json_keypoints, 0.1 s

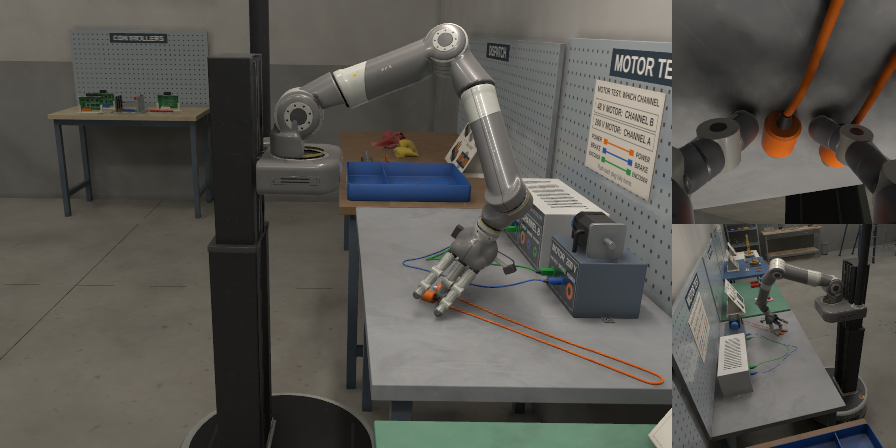R 436 -162 24, -38 24 -89, -54 -84 0, 37, tips 0 -31 175, 30 120 161, 0 29 178, -30 125 157. Base. Camera 207 -1587 625, -3 95 -30, 100 4 1
{"arm": {"points": [481.1, -191.2, 131.5, 450.9, -138.6, 24.1, 420.4, -186.3, 24.2], "thumb": [0.0, -31.1, 175.5], "index": [30.3, 119.9, 161.2], "middle": [0.0, 28.8, 178.3], "ring": [-30.3, 124.6, 156.8]}, "base": [0.0, 0.0, 0.000]}

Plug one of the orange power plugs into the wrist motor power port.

{"arm": {"points": [479.4, -189.7, 129.4, 449.5, -137.0, 22.0, 418.6, -185.2, 22.2], "thumb": [0.0, -31.4, 175.8], "index": [30.3, 124.3, 157.2], "middle": [0.0, 28.4, 177.8], "ring": [-30.3, 124.5, 156.5]}, "base": [-0.1, 0.0, 0.000]}
